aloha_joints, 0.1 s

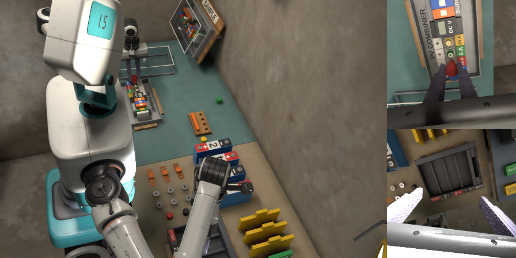R joints 101 80 -69 130 -66 113 -100, 289 -330 267, 0 0 -100, -42 -91 0, 128. L joints 71 113 -81 119 92 -79 -84, 250 522 102, 0 0 -100, -100 0 0, 24. Torso joints 308. Base. Camera 71 -748 1187, 24 62 -75, 95 -30 6
[1.245, 1.967, -1.422, 2.070, 1.608, -1.376, -1.464, 0.19, 1.769, 1.403, -1.205, 2.273, -1.159, 1.967, -1.745, 1.00, 0.308, 0.000, 0.000, 0.000]

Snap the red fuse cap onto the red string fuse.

[1.243, 1.967, -1.428, 2.067, 1.606, -1.369, -1.467, 0.12, 1.769, 1.403, -1.205, 2.273, -1.159, 1.967, -1.745, 1.00, 0.308, 0.000, 0.000, 0.000]
